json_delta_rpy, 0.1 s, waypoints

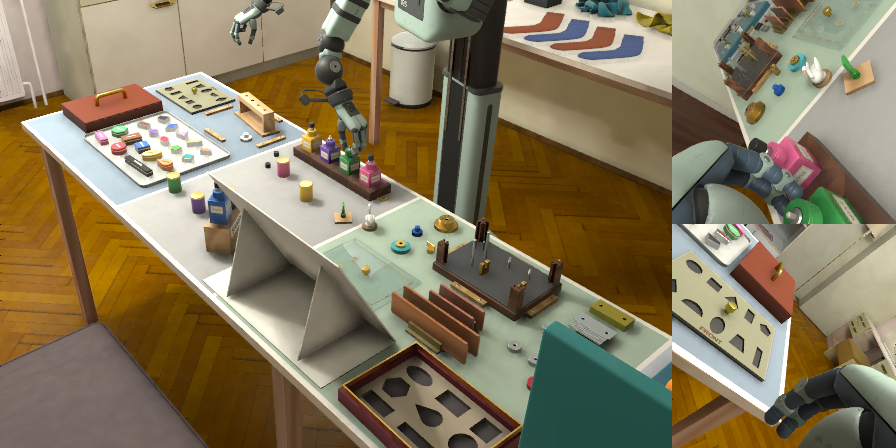R 473 -486 116, 9 -2 -100, 99 -8 9, 24, tips 12 21 105, 20 57 106, 5 58 106, -8 34 55. L 460 298 87, 0 -1 -100, 29 -96 1, 23, tips 13 -21 104, 20 -57 105, 6 -55 105, -8 -34 55. Base. Camera 1173 1754 942, -35 -75 -56, -91 42 0

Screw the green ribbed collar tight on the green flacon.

{"right": {"position": {"x": 0.0, "y": 0.3, "z": 0.4}, "rotation": {"roll": -0.1, "pitch": 0.0, "yaw": 0.0}, "grip": 0.29, "thumb": {"thumb_x": 0.1, "thumb_y": -0.2, "thumb_z": 0.0}, "middle": {"middle_x": 0.0, "middle_y": 0.5, "middle_z": 0.0}, "ring": {"ring_x": 0.0, "ring_y": -0.2, "ring_z": -0.3}}, "left": {"position": {"x": -0.1, "y": 0.6, "z": 0.5}, "rotation": {"roll": 0.0, "pitch": 0.1, "yaw": -14.0}, "grip": 0.20, "thumb": {"thumb_x": 0.0, "thumb_y": -3.0, "thumb_z": 0.0}, "index": {"index_x": 0.0, "index_y": 3.0, "index_z": 0.0}, "middle": {"middle_x": 0.0, "middle_y": 5.0, "middle_z": 0.0}, "ring": {"ring_x": 0.0, "ring_y": -0.1, "ring_z": -0.4}}, "base": {"forward": -0.1, "left": -0.5, "turn_left": 0.0}}
